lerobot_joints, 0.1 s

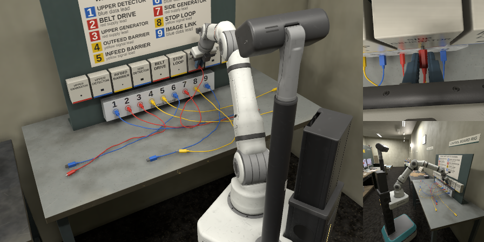R joints 45 31 77 13 44 -25, 588 -472 198, 44 -22 -87, -45 -89 -1, 13. Torso joints 428. Base. Camera -336 871 936, 52 -66 -54, -81 -59 -6
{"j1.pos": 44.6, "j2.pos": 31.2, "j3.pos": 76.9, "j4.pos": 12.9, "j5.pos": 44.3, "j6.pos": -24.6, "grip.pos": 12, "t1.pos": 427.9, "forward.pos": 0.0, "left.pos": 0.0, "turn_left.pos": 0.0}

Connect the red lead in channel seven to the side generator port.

{"j1.pos": 44.3, "j2.pos": 32.3, "j3.pos": 75.2, "j4.pos": 12.7, "j5.pos": 44.4, "j6.pos": -24.2, "grip.pos": 0, "t1.pos": 427.9, "forward.pos": -0.1, "left.pos": 0.0, "turn_left.pos": 0.0}
